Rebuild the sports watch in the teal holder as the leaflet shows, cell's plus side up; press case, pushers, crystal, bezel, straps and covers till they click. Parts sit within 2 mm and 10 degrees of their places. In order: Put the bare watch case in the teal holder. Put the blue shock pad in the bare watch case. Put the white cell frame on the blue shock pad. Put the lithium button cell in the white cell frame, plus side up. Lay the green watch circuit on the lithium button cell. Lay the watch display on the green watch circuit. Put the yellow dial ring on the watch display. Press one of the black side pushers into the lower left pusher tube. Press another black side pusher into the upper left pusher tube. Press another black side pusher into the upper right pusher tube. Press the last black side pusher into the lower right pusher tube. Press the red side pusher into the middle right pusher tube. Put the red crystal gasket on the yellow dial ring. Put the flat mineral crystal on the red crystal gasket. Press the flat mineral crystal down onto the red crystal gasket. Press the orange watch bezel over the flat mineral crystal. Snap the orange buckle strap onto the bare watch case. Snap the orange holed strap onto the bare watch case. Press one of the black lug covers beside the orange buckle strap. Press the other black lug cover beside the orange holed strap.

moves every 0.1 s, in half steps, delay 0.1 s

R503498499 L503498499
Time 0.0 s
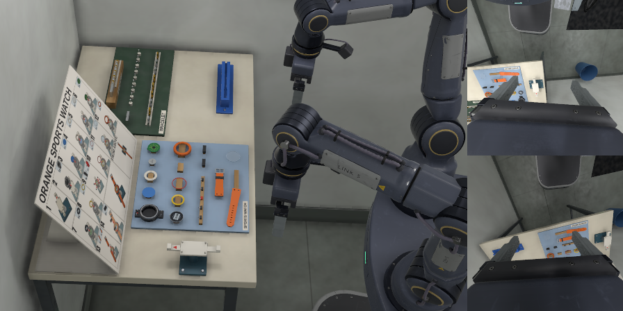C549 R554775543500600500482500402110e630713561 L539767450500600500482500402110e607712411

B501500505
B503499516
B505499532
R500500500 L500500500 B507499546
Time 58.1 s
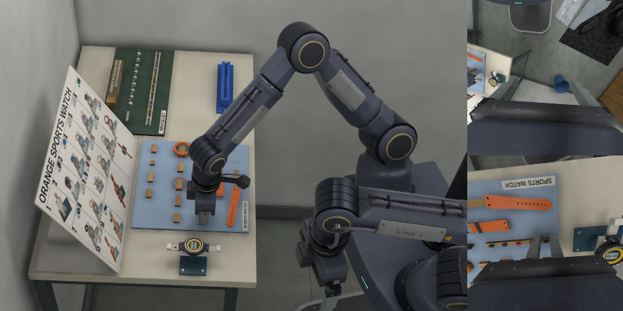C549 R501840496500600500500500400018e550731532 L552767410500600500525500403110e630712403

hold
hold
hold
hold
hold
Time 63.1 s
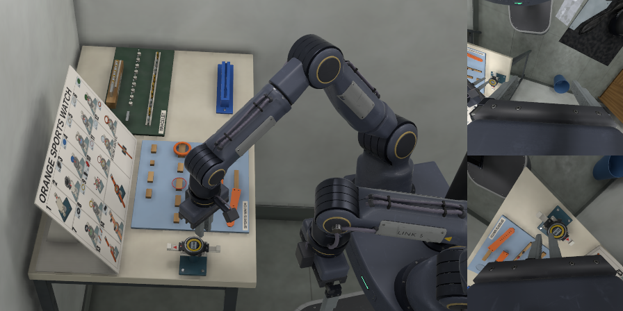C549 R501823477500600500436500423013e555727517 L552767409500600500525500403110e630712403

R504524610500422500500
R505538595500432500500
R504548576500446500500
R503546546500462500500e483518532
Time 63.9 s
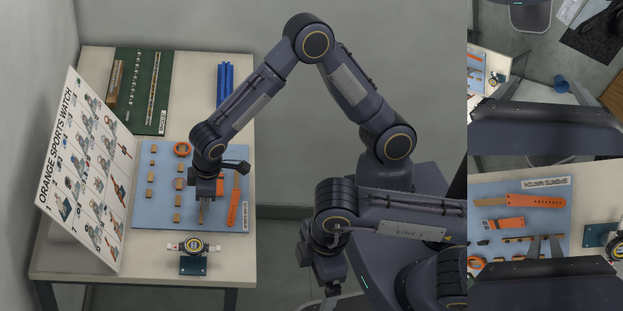C549 R502837504500600499500499400018e553729538 L552767410500600500525500403110e630712403

hold
R502500501
R502506501
R502514501
R502514501
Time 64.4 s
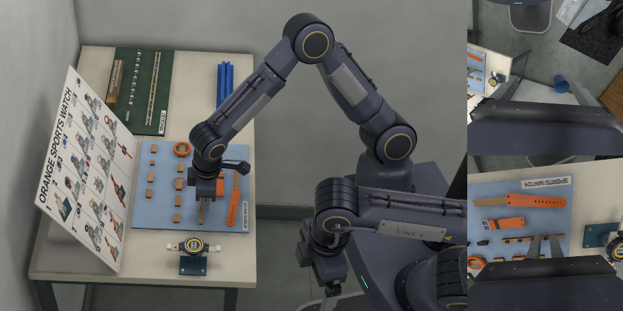C549 R502837504500600500500500400018e553729538 L552767410500600500525500403110e630712403

R500510500
R503506499
hold
R502500501
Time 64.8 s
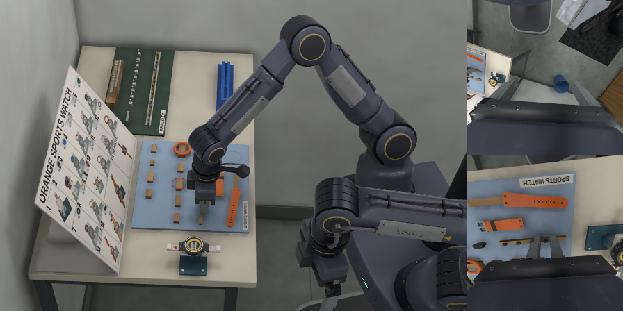C549 R502840504500600500500500400018e552730537 L552767410500600500525500403110e630712403

hold
R500498500500500500489
hold
R503498499
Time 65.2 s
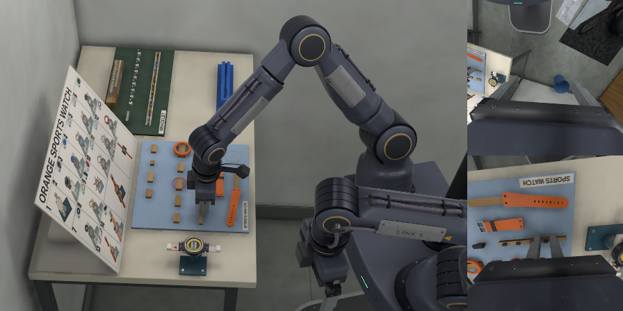C549 R501840504500600500500500400018e552731537 L552767410500600500525500403110e630712403

hold
hold
hold
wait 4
R502486501
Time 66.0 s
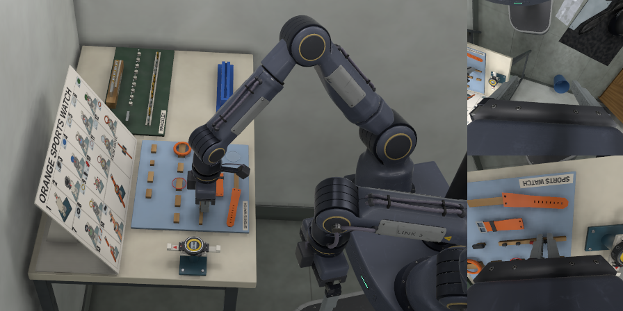C549 R502840504500600500500500400008e552731537 L552767410500600500525500403110e630712403

R501470498500506500500
R497454486500526500500
R495446472500550500500
R491452460502566501500
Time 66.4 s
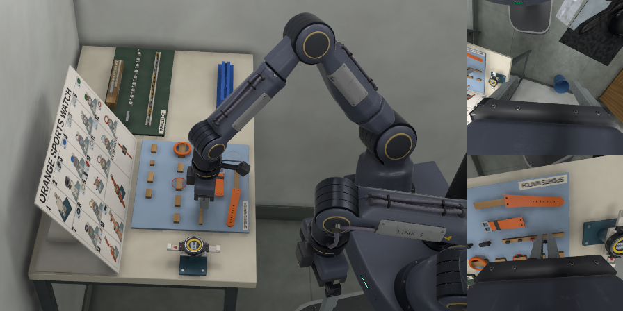C549 R501834503500600500491500400008e554728537 L552767410500600500525500403110e630712403

R488462450500574500500
R489474446500576500500
R488480448500574500500
R488486448500574500500
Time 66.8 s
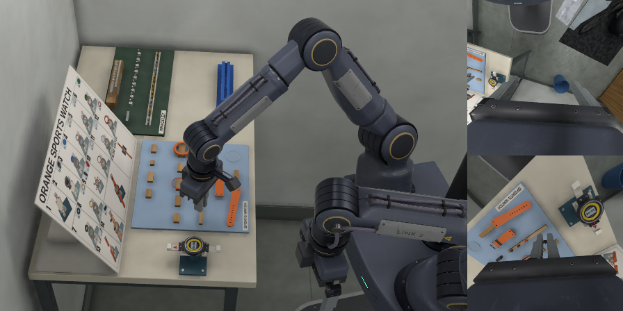C549 R499826493500600500442500418008e556726528 L552767410500600500525500403110e630712403

R488488450500574500500
R488490450500576500500
R488492448499576502500
R488496448501574503500
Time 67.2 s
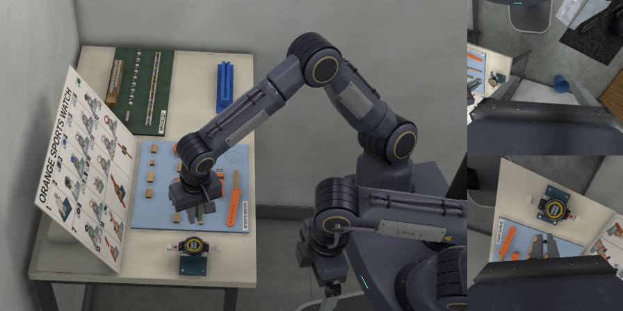C549 R495823481501600500407501462008e555728517 L552767410500600500525500403110e630712403

R488498448500574500500
R487500445500574500500e491526450
R487506442500572500500
R487514442499566502500
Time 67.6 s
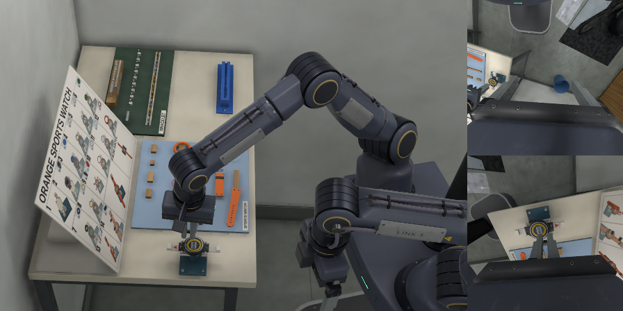C549 R492823469500600500402500517008e554732506 L552767409500600500525500403110e630712403

R488522450499554502500
R495528472500532500500
R500530493
R501518503
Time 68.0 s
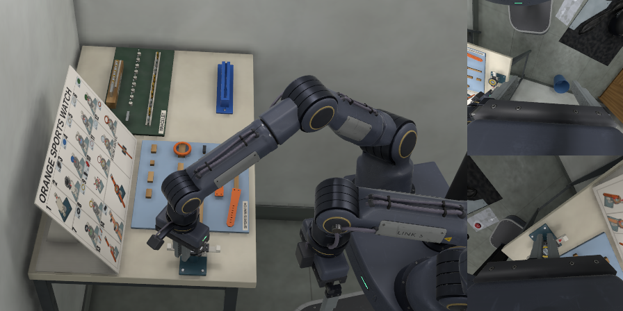C549 R490828459501600501415500553008e552738496 L552767409500600500525500403110e630712403

hold
hold
R502498501
hold
R504500505
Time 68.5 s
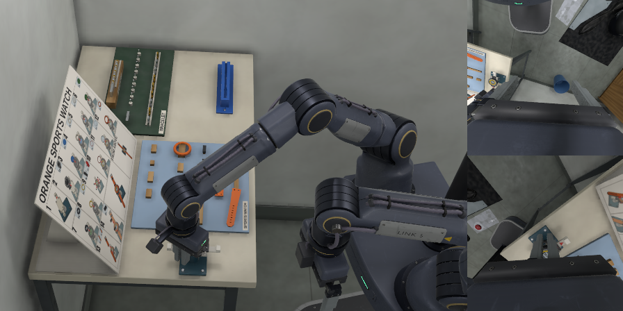C549 R490830459500600500416500554008e551739495 L552767409500600500525500403110e630712403

R507500507
R506498509
R506498509
R506498509
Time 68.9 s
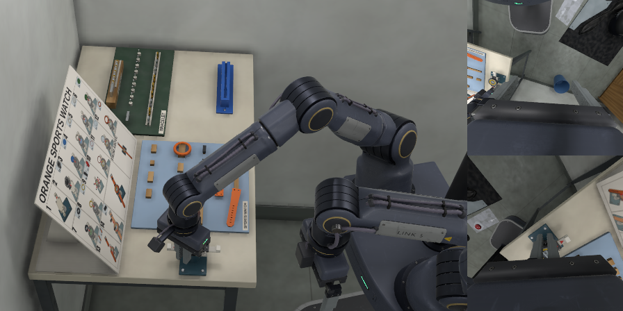C549 R490830460500600500416500554008e552738496 L552767409500600500525500403110e630712403

R504498508
hold
R504498505
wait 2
R502498504
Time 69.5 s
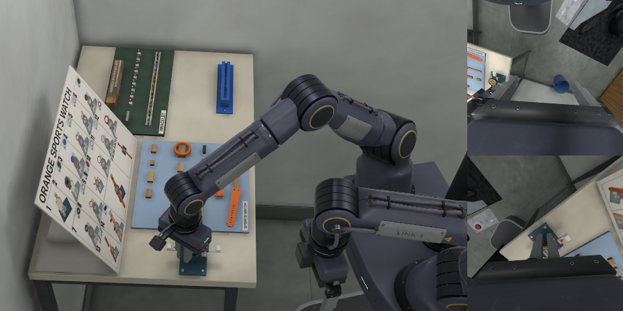C549 R491830461500600500416500554008e552737497 L552767409500600500525500403110e630712403

R502498501500500500505
hold
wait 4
R502496501
R502482501
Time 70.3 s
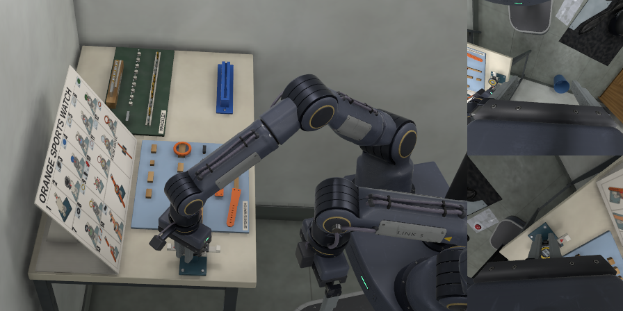C549 R491830461500600500416500554013e552738497 L552767409500600500525500403110e630712403

R501468506500498500500
R507466529500478500500
R511470554500458500500
R514480571500442500500
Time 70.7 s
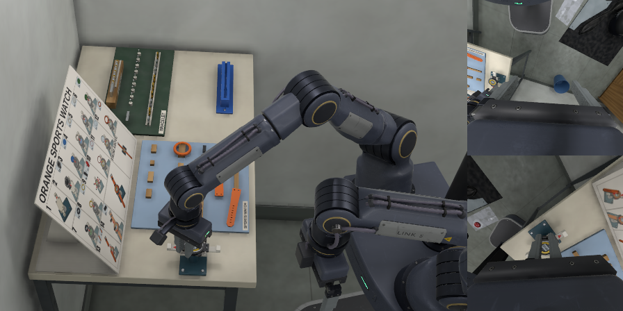C549 R491825463500600500412500548013e554735499 L552767409500600500525500403110e630712403

R515488576500432500503
R517496575500428500500
R514498571500426500500
R514502568500426500500
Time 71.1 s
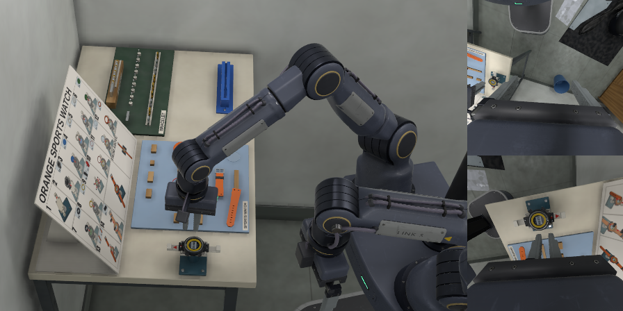C549 R494823479500600500400500502013e556728512 L552767409500600500525500403110e630712403

R513504565500426500500
R513504562500428500500
R515506563502428501500
R513510565502428501500e503498556
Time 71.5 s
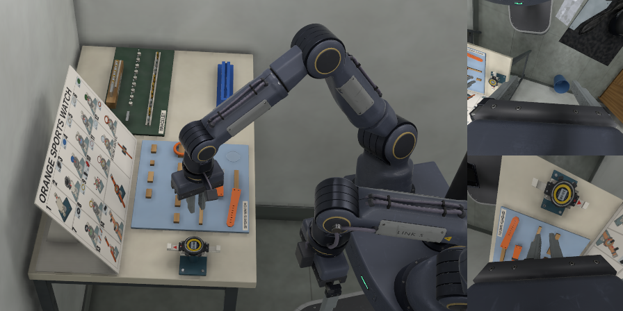C549 R497823493500600500414500450016e557725525 L552767410500600500525500403110e630712403

R513512565501426498500
R513516565501428498500
R515522566500428500500
R515530563500434500500
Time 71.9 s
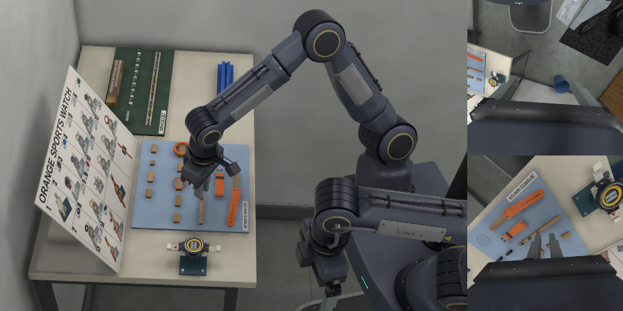C549 R499826507500600500452500412016e558725536 L552767410500600500525500403110e630712403

R513538555500442500500
R508538537500456500500
R505530518500472500500
R504518505
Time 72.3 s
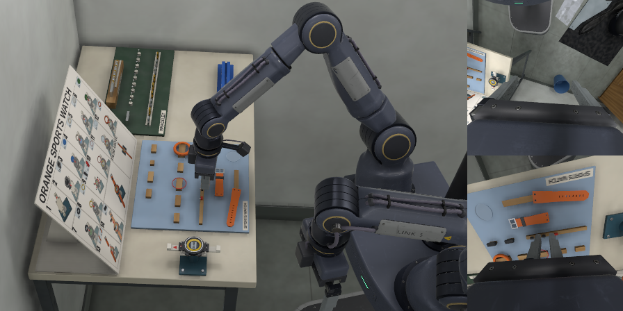C549 R501834518500600500493500400016e558727544 L552767410500600500525500403110e630712403

R502504501
hold
R502496501500500500500
hold
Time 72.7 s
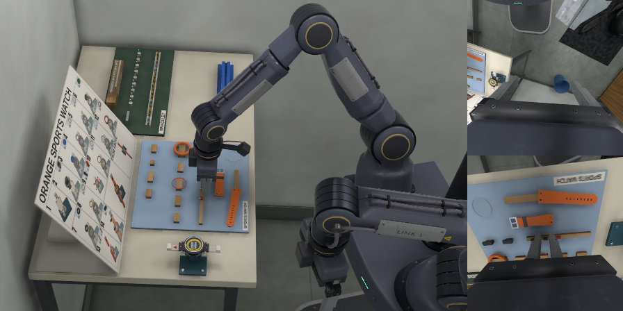C549 R502837519500600500499500400016e557728544 L552767410500600500525500403110e630712403

hold
R501508498
R501516498
R503516499
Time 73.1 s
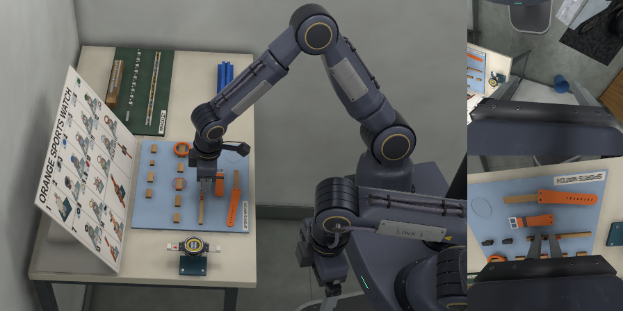C549 R502838519500600500499500400016e556728544 L552767410500600500525500403110e630712403

R502510501
R502506501
hold
hold
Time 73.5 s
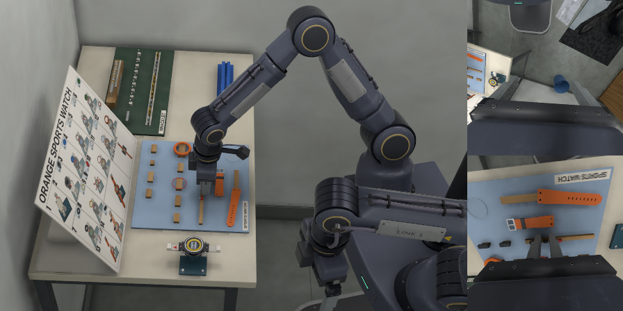C549 R502840519500600500499500400016e555729544 L552767410500600500525500403110e630712403

R503498499500500500491
hold
hold
hold
hold
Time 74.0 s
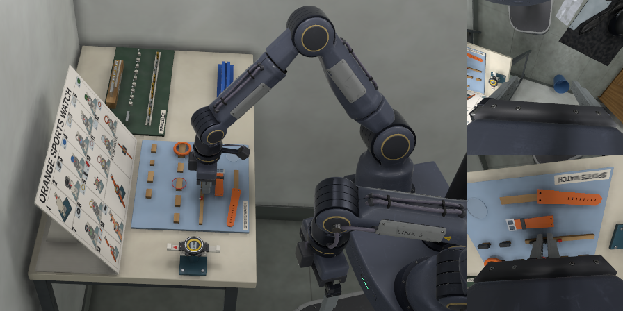C549 R502840519500600500499500400008e555729544 L552767410500600500525500403110e630712403

hold
R502500501500500500497
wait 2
R502486501
R501470498500496500500
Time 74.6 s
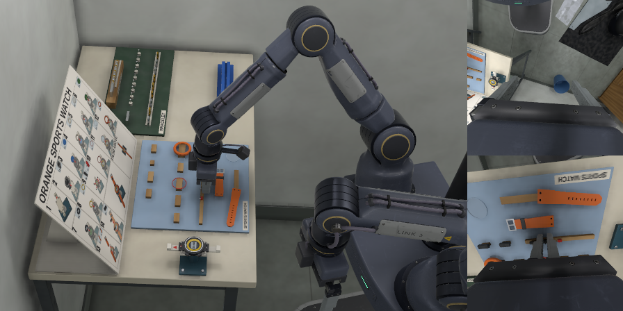C549 R502840519500600500499500400008e555729544 L552767410500600500525500403110e630712403

R499454487502472501500
R495446475502448501500
R492454465500434500500
R490466459500430500500
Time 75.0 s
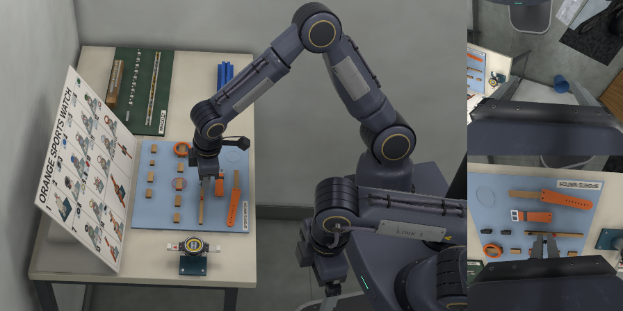C549 R501831516500600500520500402008e558727544 L552767410500600500525500403110e630712403

R487474455500428500500
R488480450500426500500
R489486453500426500500
R489488453500426500500
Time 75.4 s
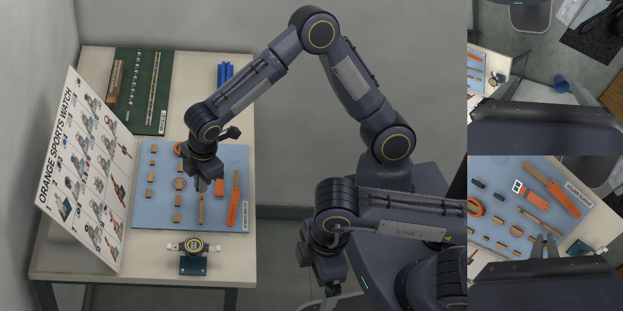C549 R498825506500600500568500426008e556728543 L552767410500600500525500403110e630712403

R489490453500426500500
R489492453500428500500
R488494450500426500500e471526490
R486498449500426500500
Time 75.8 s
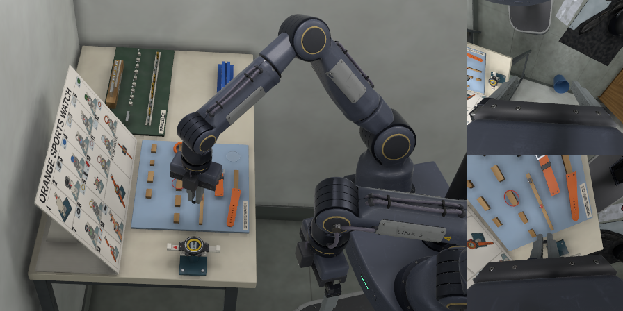C549 R495823496500600500596500473008e551732541 L552767410500600500525500403110e630712403

R486502449499428502500
R487504445499428502500
R488512448500434500500
R489522456500446500500
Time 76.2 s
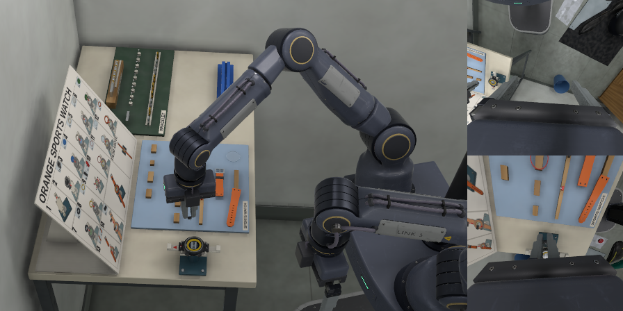C549 R492824485500600500596500528008e544738537 L552767410500600500525500403110e630712403

R493530475499468502500
R498530492
R502518501
hold
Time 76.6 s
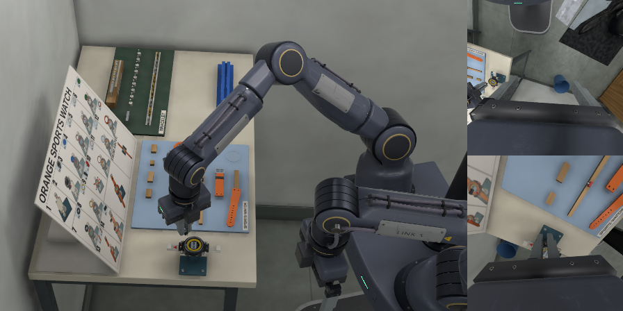C549 R490830478500600500585500552008e540744533 L552767410500600500525500403110e630712403

R502498501500500500500
hold
R503498499
R505498496
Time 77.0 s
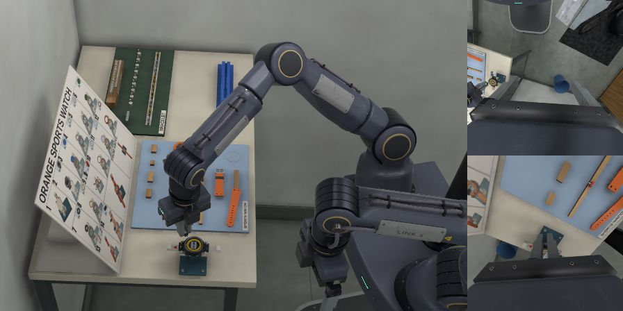C549 R490830479500600500585500552008e540744533 L552767410500600500525500403110e630712403

R506498495
R507500493
R507500493
R506498495
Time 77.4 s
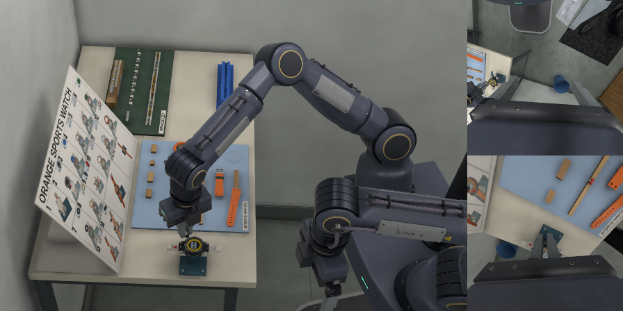C549 R491830477500600500585500552008e540744532 L552767410500600500525500403110e630712403

R506498495
hold
hold
R503498499
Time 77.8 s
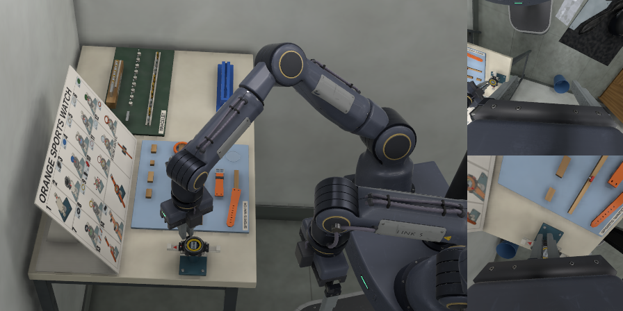C549 R491830477500600500585500552008e540744532 L552767410500600500525500403110e630712403

R502498501500500500505
hold
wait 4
R502496501
R502482501
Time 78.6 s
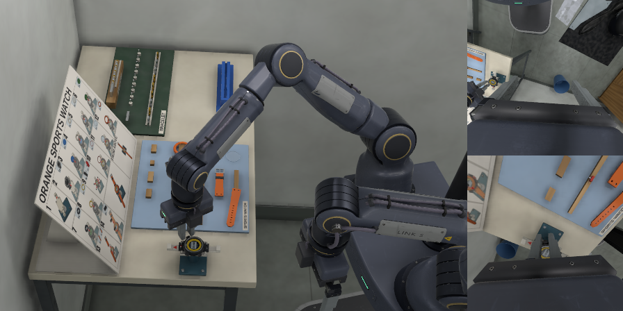C549 R491830477500600500585500552013e540744532 L552767410500600500525500403110e630712403

R504468505500504500500
R508464527500526500500
R513470555500552500500
R516480569500568500500
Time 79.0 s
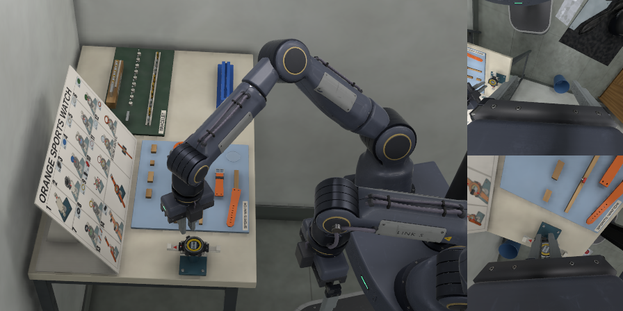C549 R492825479500600500589500545013e542740533 L552767409500600500525500403110e630712403

R516490572500576500503
R517498570500580500500
R517500567500580500504e528478529
R516502562500578500500
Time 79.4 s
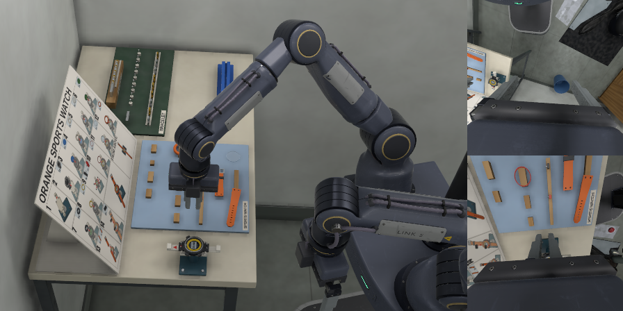C549 R495823494500600500600501491013e550733540 L552767410500600500525500403110e630712403

R514506561500580500505
R515508559500578500500
R514510561500580500500
R516514562498578499500
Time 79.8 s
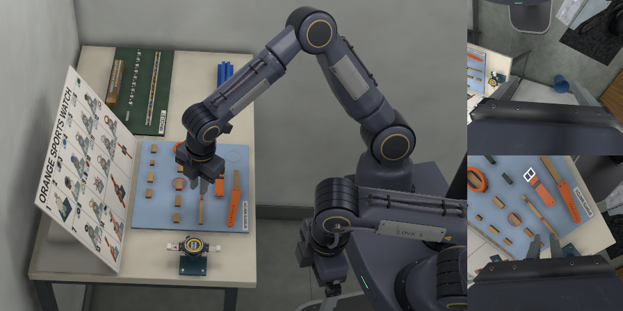C549 R498824507500600500577501437018e556729545 L552767410500600500525500403110e630712403

R516520565500580500500
R515530563500576500500
R513538555500570500500
R510540538500554500500
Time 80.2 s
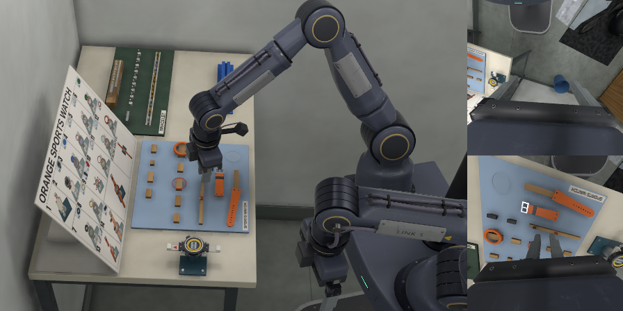C549 R501829521500600500529500404018e560726548 L552767410500600500525500403110e630712403

R506536519500536500500
R504520508500518500500
hold
R502498501
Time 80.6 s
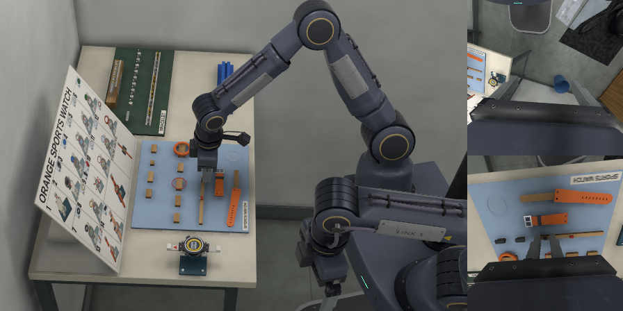C549 R502836526500600500500500400018e558727548 L552767410500600500525500403110e630712403

hold
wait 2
R501498498
hold
hold
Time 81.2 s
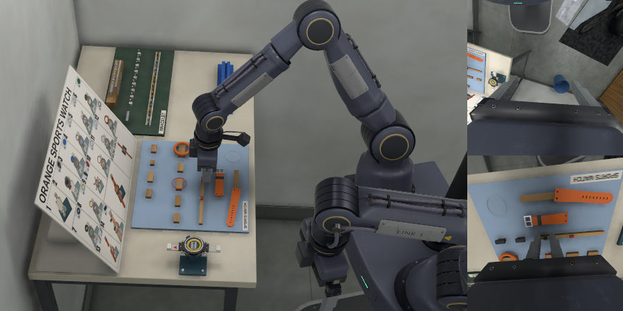C549 R502836526500600500500500400018e558727548 L552767410500600500525500403110e630712403

hold
R503506499
R503514499
R502516501
R502512501
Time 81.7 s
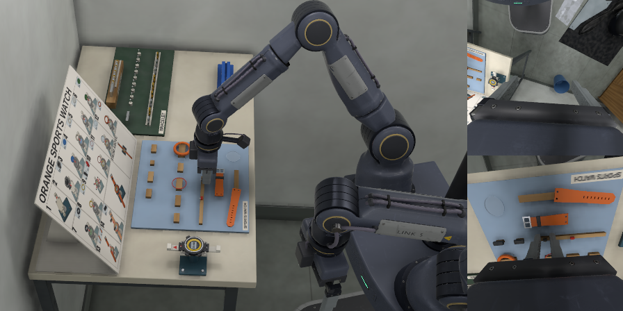C549 R502838526500600500500500400018e557728547 L552767410500600500525500403110e630712403

R503506499
hold
hold
R502498501500500500489
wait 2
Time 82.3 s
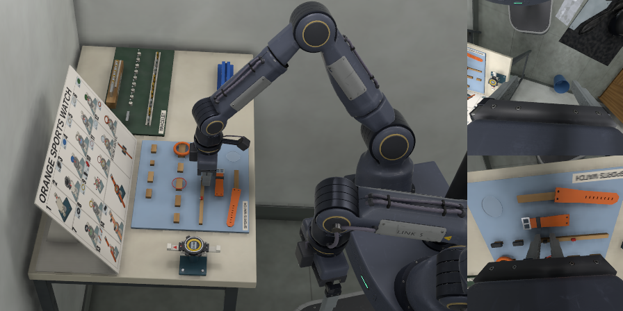C549 R502840526500600500500500400018e556729547 L552767410500600500525500403110e630712403

R501500498
hold
hold
hold
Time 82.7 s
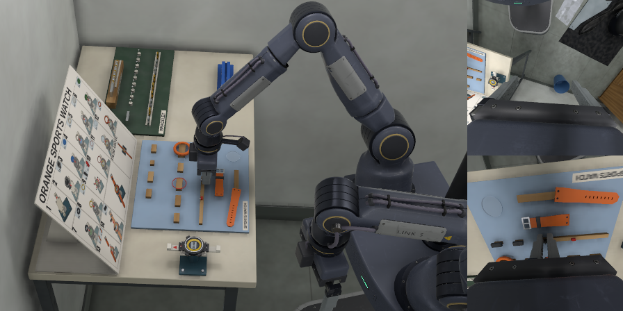C549 R502840526500600500500500400008e556729547 L552767410500600500525500403110e630712403

hold
R503486499
R502470497500498500500
R503450482500486500500
R502440462500470500500
